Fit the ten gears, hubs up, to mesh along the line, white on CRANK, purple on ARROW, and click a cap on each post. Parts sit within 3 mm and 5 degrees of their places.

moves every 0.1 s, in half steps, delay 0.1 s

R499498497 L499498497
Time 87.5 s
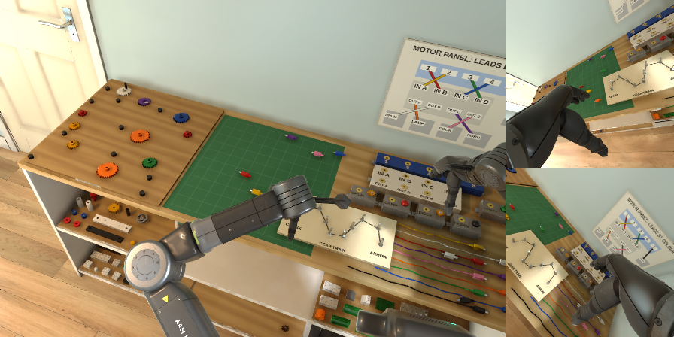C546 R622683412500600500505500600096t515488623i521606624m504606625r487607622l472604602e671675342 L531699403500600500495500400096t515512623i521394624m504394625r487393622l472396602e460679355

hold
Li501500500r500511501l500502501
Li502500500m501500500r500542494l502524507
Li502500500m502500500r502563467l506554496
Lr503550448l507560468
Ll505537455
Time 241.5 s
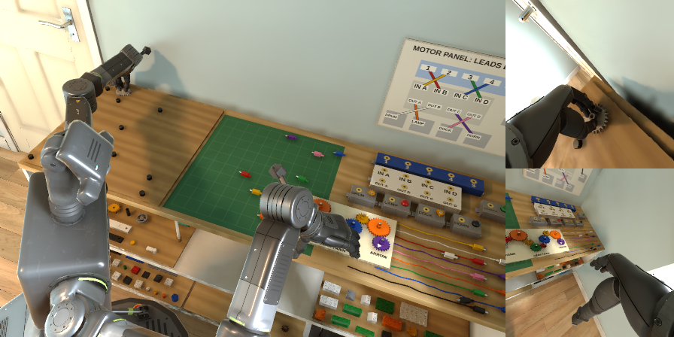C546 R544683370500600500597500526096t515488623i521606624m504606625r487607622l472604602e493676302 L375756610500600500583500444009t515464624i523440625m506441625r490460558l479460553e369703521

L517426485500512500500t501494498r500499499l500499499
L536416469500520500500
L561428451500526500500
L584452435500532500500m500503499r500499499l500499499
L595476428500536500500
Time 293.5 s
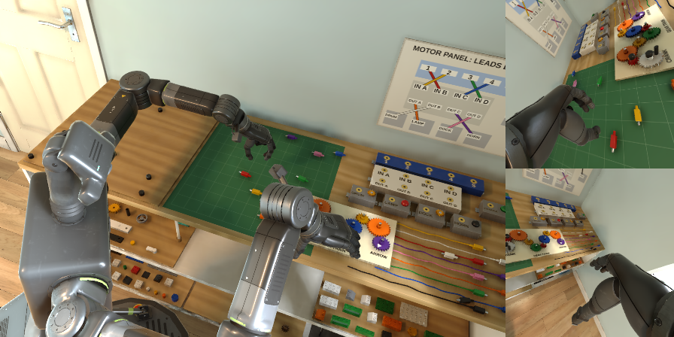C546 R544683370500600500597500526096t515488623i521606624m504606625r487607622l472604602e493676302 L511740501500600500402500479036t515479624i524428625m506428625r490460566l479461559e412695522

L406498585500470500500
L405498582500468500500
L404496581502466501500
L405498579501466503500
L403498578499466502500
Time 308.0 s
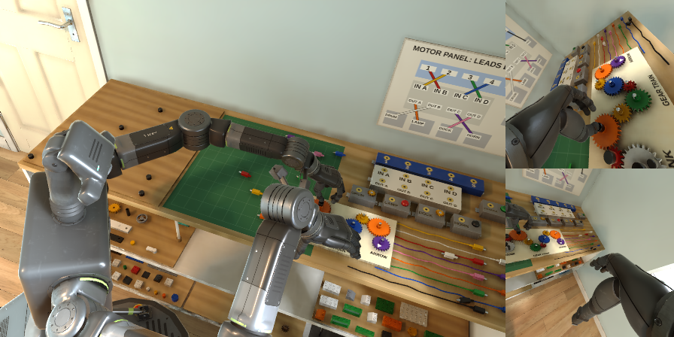C546 R544683370500600500597500526096t515488623i521606624m504606625r487607622l472604602e493676301 L570749459510599500401510500020t515471624i524436625m506436625r490460565l479460558e465700482

L497522501
L497532501t500500501e503512495
L499538502t500501501e502514497
Le501514498
L501532503
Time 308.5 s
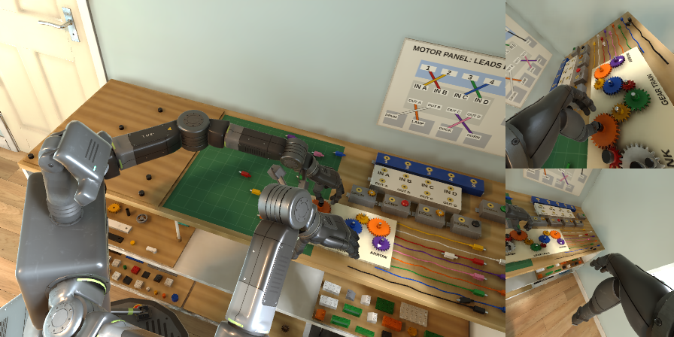C546 R543683369500600500597500526096t515488623i521606624m504606625r487607622l472604602e493676302 L570749459511599500401511500018t515469623i524436625m506436625r490460566l478460559e466701481

L501514503
L501496503t500503502
L494490501501500503500
L487490501500500507500t500503501
L477494499500500512500
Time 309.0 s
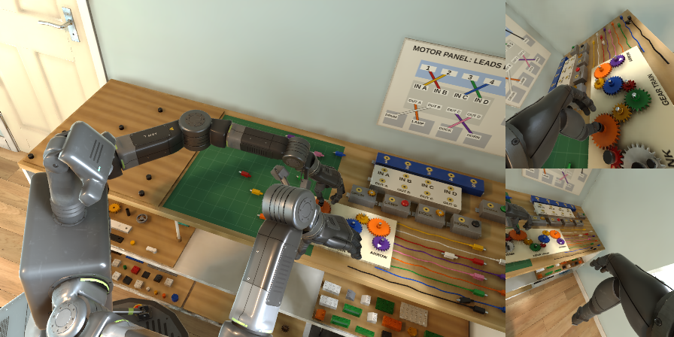C546 R545684370499600500597501526096t515488623i521606624m504606625r487607622l472604602e493676302 L569749459507600500400507500020t515471625i524436625m506436625r490460566l478460559e466700481

L474502500500500514500t500501500
L479514499t500499499
L488522500
L496520500
L497512501
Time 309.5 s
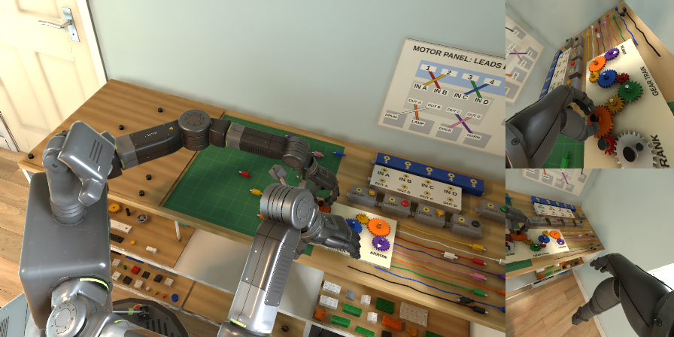C546 R544683369500600500597500526096t515488623i521606624m504606625r487607622l472604602e493676301 L566752459500600500400500500021t515472624i524436625m506436625r490460566l478460559e465700482

hold
hold
hold
Lt500495500i500504500m500504500
hold
Li500504500m500504500
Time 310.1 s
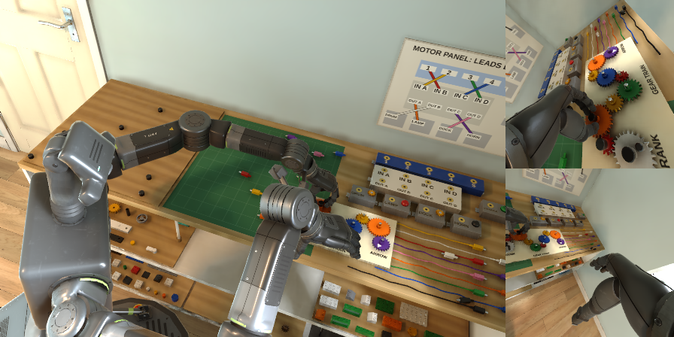C546 R544683370500600500597500526096t515488623i521606624m504606625r487607622l472604602e493676301 L566753459500600500400500500016t515469624i524438625m506438625r490460566l479460559e465701482

Lt500499500i499500500m499500500
Lt501495498i499501499m500501499r500500498l500500499
Lr500500497l501500497
Lt500494499i500502500m500502500
L499496502t500495499m500502500r500500497l501500498
L499494502r500500497l500500498
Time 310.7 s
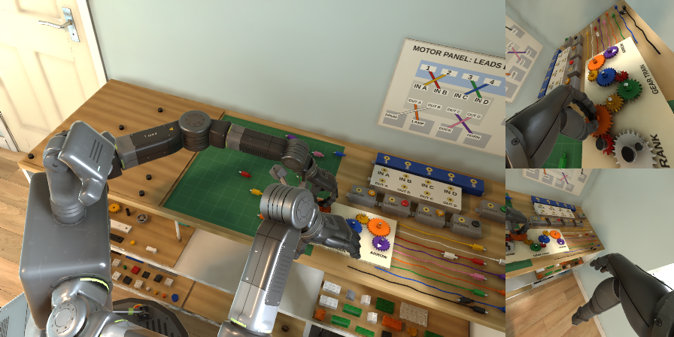C546 R544683370500600500597500526096t515488623i521606624m504606625r487607622l472604602e493676302 L566753459500600500400500500012t515467624i524440625m506440625r490460563l479460557e465701482

L497492501t501494498i500502499m500502499l500500498
L497492501t501493498i499503499m500503499r500499497l500500498
L497492501500500500500t501492498l500499498
Lr500499498l500499498
Lr499499498l500499498
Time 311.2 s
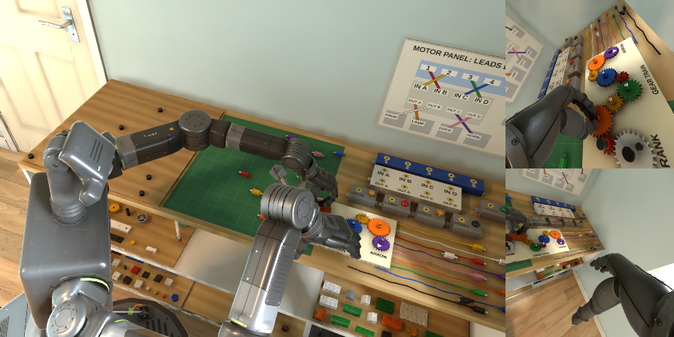C546 R544684370500600500597500526096t515488623i521606624m504606625r487607622l472604602e493676302 L566752459500600500400500500012t515467624i523440625m506440625r490459559l479460553e465701482

Lt500492498i500504499m500503499l500499498
Lt500494498i500503499
Lt500498500i500501500m500501500r501500500l500500501
L498492499t500501500i499499500m500499500r501500501
L497488501t500501500i499498500m500498500
L497482501t500501500i500497500m500497500
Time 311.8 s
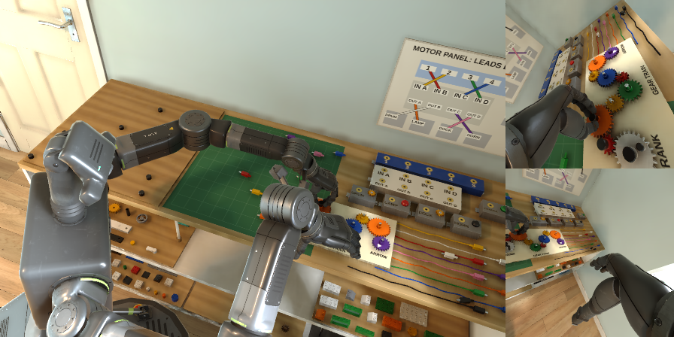C546 R544683370500600500597500526096t515488623i521606624m504606625r487607622l472604602e493676301 L566751459500600500400500500014t515469625i523440625m507440625r491458558l478459553e465700482

L497466501t500502500i500497500m500497500
L492448505t500508500i500492500m500492500r500502503l501502503e497470501
L463444529500494500500t500510500i500490500m500490500r499501505l500501504
L431456556500488500500l500500503
L409476577500484500500r500500504l500500503
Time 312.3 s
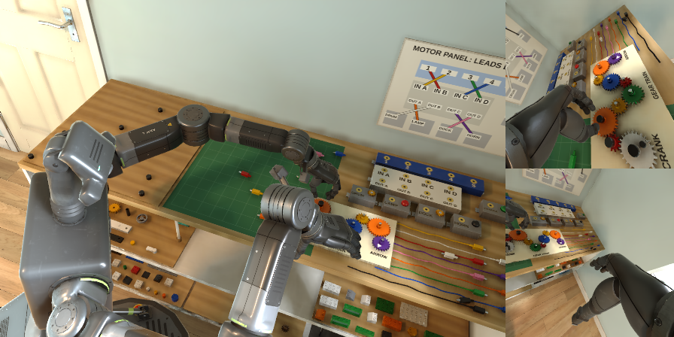C546 R545684369500600500597500526096t515488623i521606624m504606625r487607622l472604602e493676301 L562742462500600500400500498032t515477625i523430625m507430625r490460562l478460556e460694489

L401490582499482502500t500501500r500500502
L400498583499478502500r500500502e415490586
L401500582499476502500r500500502l500500501e411492577
L402500580500476500500e413494566
L399498581502474501500e408498560
